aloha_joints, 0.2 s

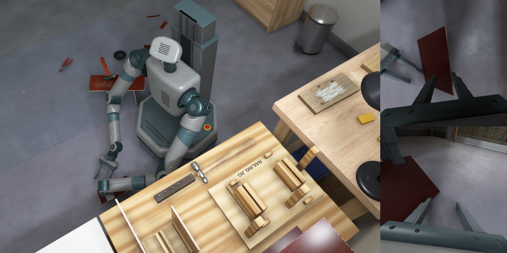R joints 24 23 -69 78 -26 -37 -102, 638 -88 17, 79 22 -58, 27 -96 0, 79. L joints 45 12 -52 65 -131 86 24, 656 81 109, -4 -16 -99, 22 96 -16, 51. Torso joints 166. Base. Camera 769 847 1987, -38 -36 -85, -72 69 3
[0.781, 0.216, -0.900, 1.130, -2.293, 1.495, 0.416, 0.40, 0.412, 0.406, -1.200, 1.368, -0.457, -0.645, -1.788, 0.62, 0.166, 0.000, 0.000, 0.000]

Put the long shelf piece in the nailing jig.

[0.783, 0.213, -0.899, 1.141, -2.287, 1.501, 0.425, 0.39, 0.412, 0.399, -1.198, 1.361, -0.463, -0.644, -1.785, 0.62, 0.166, 0.000, 0.000, 0.000]
